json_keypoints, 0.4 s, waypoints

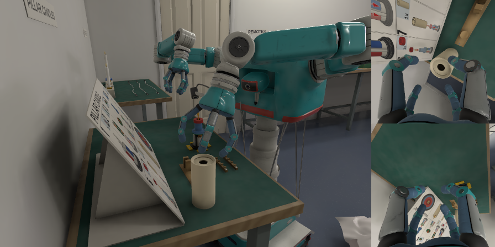R 452 -132 180, 37 13 -92, 1 99 15, 46, tips 0 -30 123, 29 0 123, 0 30 123, -30 0 123. L 652 293 151, 45 1 -89, -61 -73 -32, 78, tips 0 46 123, 45 0 123, 0 -46 123, -45 0 123. Camera 941 646 366, -54 -77 -34, -82 58 -3
{"right": {"points": [407.8, -148.2, 290.7, 451.7, -165.0, 175.4, 452.5, -99.5, 185.2], "thumb": [0.0, -29.5, 123.1], "index": [29.4, 0.0, 123.1], "middle": [0.0, 30.1, 122.6], "ring": [-29.9, 0.0, 123.2]}, "left": {"points": [598.1, 291.6, 258.2, 622.5, 257.6, 135.5, 682.1, 328.9, 166.8], "thumb": [0.0, 45.9, 123.2], "index": [45.3, 0.0, 123.0], "middle": [0.0, -45.6, 122.9], "ring": [-45.2, 0.0, 123.3]}}

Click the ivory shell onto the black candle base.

{"right": {"points": [406.9, -153.6, 289.2, 451.3, -170.8, 174.1, 452.0, -105.2, 183.7], "index": [29.1, 0.0, 122.5], "middle": [0.0, 29.5, 122.6], "ring": [-29.9, 0.0, 122.7]}, "left": {"points": [598.2, 292.5, 256.0, 622.4, 258.3, 133.2, 682.4, 330.0, 164.6], "thumb": [0.0, 46.1, 123.2], "index": [45.7, 0.0, 123.0], "middle": [0.0, -46.0, 122.9], "ring": [-45.4, 0.0, 123.3]}}
